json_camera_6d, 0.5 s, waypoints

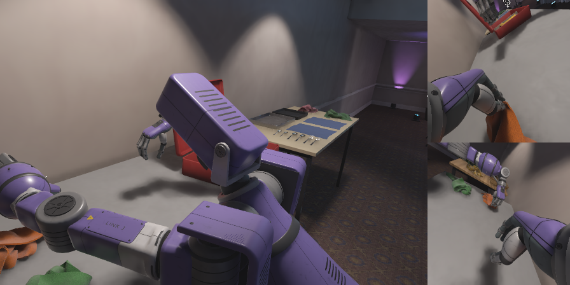R -231 49 1134, -16 95 26, -82 2 -57, 37, tips 15 21 124, 21 72 125, 4 73 126, -12 72 122. L -498 223 919, -8 93 35, -34 31 -89, 0, tips 15 -37 124, 22 -50 126, 5 -49 125, -13 -47 122. Base. Camera 604, 9 -95 -31
{"right": {"position": [-0.231, 0.049, 1.134], "rotation": [0.553, 0.302, -0.777, -0.818, 0.020, -0.574], "gripper": 0.037, "thumb": [0.015, 0.021, 0.124], "index": [0.021, 0.072, 0.125], "middle": [0.004, 0.073, 0.126], "ring": [-0.012, 0.072, 0.122]}, "left": {"position": [-0.498, 0.223, 0.919], "rotation": [0.938, 0.187, -0.293, -0.339, 0.308, -0.889], "gripper": 0.000, "thumb": [0.015, -0.037, 0.124], "index": [0.022, -0.050, 0.126], "middle": [0.005, -0.049, 0.125], "ring": [-0.013, -0.047, 0.122]}, "base": [0.000, 0.000, 0.000]}

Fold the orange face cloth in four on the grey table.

{"right": {"position": [-0.231, 0.050, 1.134], "rotation": [0.553, 0.302, -0.777, -0.818, 0.021, -0.574], "gripper": 0.037, "thumb": [0.015, 0.021, 0.124], "index": [0.021, 0.072, 0.125], "middle": [0.004, 0.073, 0.126], "ring": [-0.012, 0.072, 0.122]}, "left": {"position": [-0.483, 0.182, 0.902], "rotation": [0.938, 0.180, -0.296, -0.345, 0.416, -0.841], "gripper": 0.000, "thumb": [0.022, -0.083, 0.096], "index": [0.018, -0.023, 0.109], "middle": [0.005, -0.035, 0.117], "ring": [-0.013, -0.047, 0.122]}, "base": [0.000, 0.000, 0.000]}
